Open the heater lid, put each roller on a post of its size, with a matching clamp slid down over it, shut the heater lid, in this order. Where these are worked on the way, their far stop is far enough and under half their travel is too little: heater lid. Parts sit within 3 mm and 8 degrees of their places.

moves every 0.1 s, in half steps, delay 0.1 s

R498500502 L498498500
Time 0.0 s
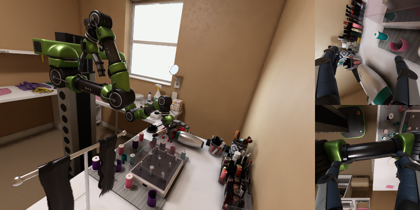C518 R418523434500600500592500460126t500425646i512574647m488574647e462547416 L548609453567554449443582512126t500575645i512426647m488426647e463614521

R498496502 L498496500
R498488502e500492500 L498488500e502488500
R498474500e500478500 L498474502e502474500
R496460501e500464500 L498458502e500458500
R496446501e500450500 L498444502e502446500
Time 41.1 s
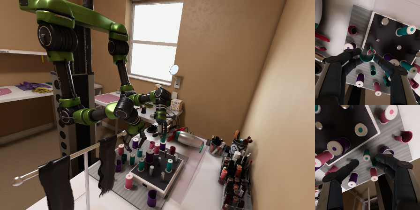C518 R480610411499600499421499438039t500471645i512528646m488528646e390583430 L522602427520598499479503402020t500519645i512478646m488485646e456572503

R401526603502462500500 L540486359500454498500
R410534595502466500500 L540492363499458496500
R428538575502474500500 L535500378499464496500
R448536552502482500500 L530508400500472498500
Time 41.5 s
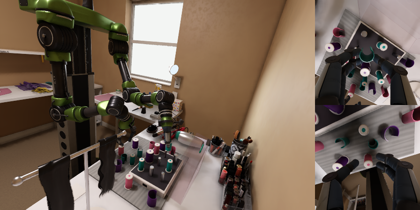C518 R466615426500600499434499425039t500471645i512528646m488528646e375584436 L528600406520598504503504400020t500519645i512478646m488485646e463561487

R470528531 L519520435500482498500
R483516518502494500500 L511528465
L504526489498496498500
R497502505500498500500
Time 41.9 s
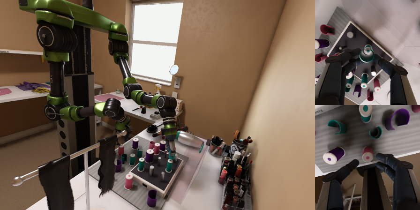C518 R462618430500600500438500422039t500471645i512528646m488528646e370583437 L531604397520598506511504401020t500519645i512478646m488485646e466555481

L500506502
hold
hold
hold
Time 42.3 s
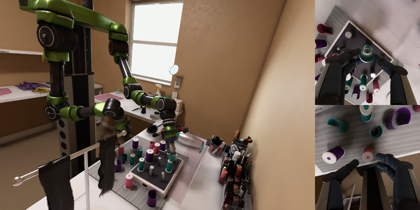C518 R462618430500600500438500422039t500471645i512528646m488528646e370583437 L531605397520598505511503401020t500519645i512478646m488485646e465555481

L498504500501500496500
L496508499501500494500
L494516499501500494500
L496520501
L497530503
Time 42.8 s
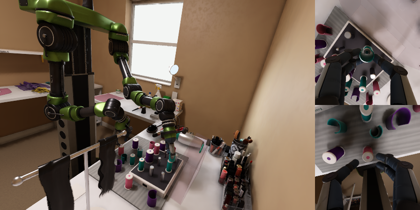C518 R462618430500600500438500422039t500471645i512528646m488528646e370583437 L530606397523597505511503401020t500519645i512478646m488485646e464555481

L498538502
L497558503
L500566502
L500562502
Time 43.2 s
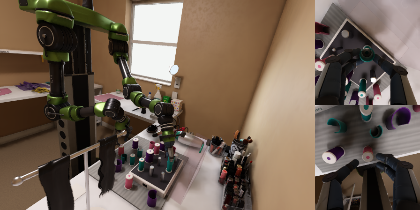C518 R462618430500600500438500422039t500471645i512528646m488528646e370583437 L530613397523597506511503401020t500519645i512477646m488486646e464555481

R498500502 L501552504
R497514503 L501536504
R497532503 L502522502t500493498i500508498m500504499
R497544505 Lt500498499i500503499m500501499
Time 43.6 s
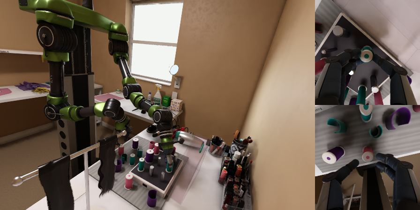C518 R462619430500600500438500422039t500471645i512528646m488528646e369583437 L530621397523597506511503401020t500519645i512477646m488485646e464555480

R497546505t500503500i500496500m500496500 Lt500501500i500499500m500499500
R498542502t500504500m500495500 Lt500502500i500498500m500498500
R498534502i500496500 L501494504t500503500i500497500m500497500
Rt500504500i500496500m500495500 L501478504t500504500i500496500m500496500
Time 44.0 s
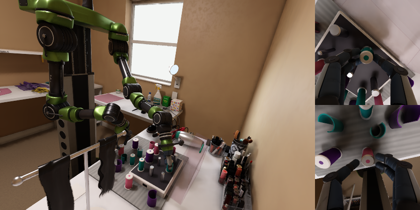C518 R462626430500600500438500421033t500474645i512525646m488524646e368583437 L530622397523597506511503401024t500521645i512475647m488483646e465555480

R498512502t500504500i500496500m500495500 L501458504i500497500
Ri500496500m500495500 L499442506500502500500i500501500m500497500
R498498502t500503500i500496500m500495500 L501436512500506502500t500504500i500501500m500493500
R498486502t500499500i500501500m500499500 L505444534501518504500t500508500i500497500m500490500
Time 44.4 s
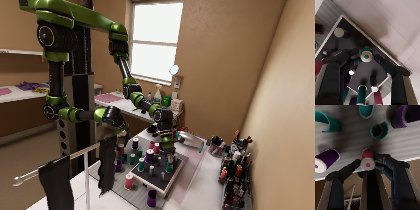C518 R462628430500600500438500422026t500477645i512521646m488520647e367583437 L531616397523597505511503401030t500524645i512473647m488480646e464556481

R500468502t500503499i500498499m500498499 L510458557502530508500m500491501
R502436500t500508498i500495499m500495498 L516474576502540510500i500496500
R510408498t500511497i500492498m500493498 L518484584502546512500m500497500
R534394487m500493498 L518492586502548512500m500498500
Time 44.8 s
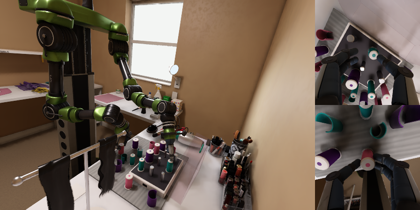C518 R462623430500600500438500422024t500479645i512521646m488519646e369583437 L532610405520598503496504400044t500531645i512470647m488470647e466560488

R562394475i500492497m500492497 L518496584504550511500
R592410460t500509497m500491497 L517500582505550513500
R612426452498500502500 L519502582505552513500
R624446447i500492498 L517506580503552514500
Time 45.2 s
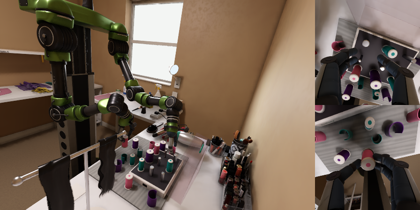C518 R471608426500600500438500422023t500479645i512520646m488519646e386584433 L535610418515599501469505405045t500532645i512469647m488469647e470561494

R629458444 L517508582503550514500
R633468443 L517512582503550514500
R635476441498500500500 L517516582503550514500
R635484441 L517524580505548513500
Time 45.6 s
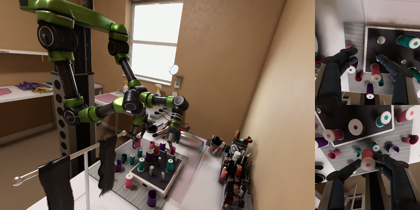C518 R492602417499600499438499422023t500479645i512520646m488519646e408579426 L538611430508600499444504417045t500532645i512469647m488469647e475560498

R633492441 L514530577504546511500
R618500448 L511534563504538509500
R597508457 L508530547502530508500
R566518472 L504520528
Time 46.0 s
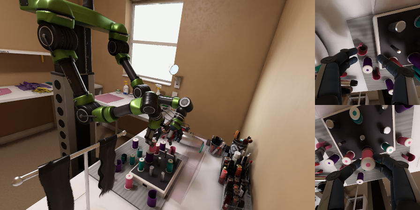C518 R512601408498600499438498422023t500479645i512520646m488519646e425571419 L540616441502600500426501432045t500532645i512469647m488469647e480558500

R536526484 L501512516
R513524495
hold
hold
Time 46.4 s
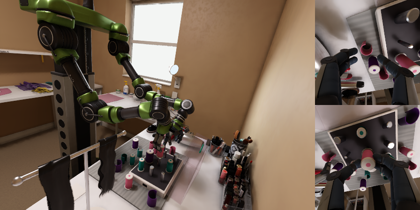C518 R518604405498600499438498422023t500479645i512520646m488519646e428569418 L541618444500600500423500437045t500532645i512469647m488469647e481557500

hold
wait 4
L496498501
hold
L496498501
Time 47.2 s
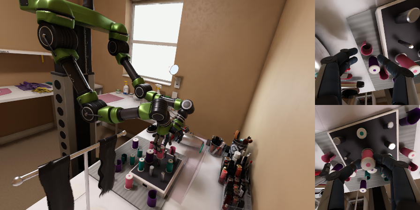C518 R518605405499600499438498422023t500479645i512520646m488519646e428570418 L541618444500600500423500437045t500532645i512469647m488469647e481557500

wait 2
R498504500498500500500
R498508502
R498514502498500498500
R497520503498500498500
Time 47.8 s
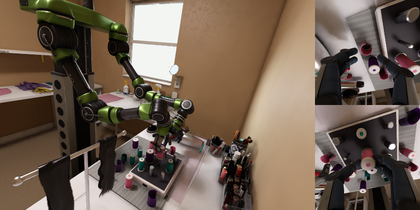C518 R518606405499600498438498422023t500479645i512520646m488519646e428570419 L541618443500600500423500437045t500532645i512469647m488469647e481557500

R496528501
R496536501 L498500500
R498548500 L498512502
R498554500 L497526503
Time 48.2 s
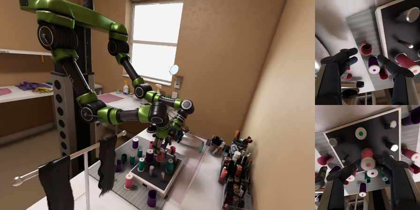C518 R518610405499600497438497422023t500479645i512520646m488519646e427570419 L541619443500600500423500437045t500532645i512469647m488469647e481557500

R498550500 L497542503
R498538500 L497550503
R498526500 L497548503
R498514500t500507498i500494498m500494498 L497542503t500496500i500504500m500504500
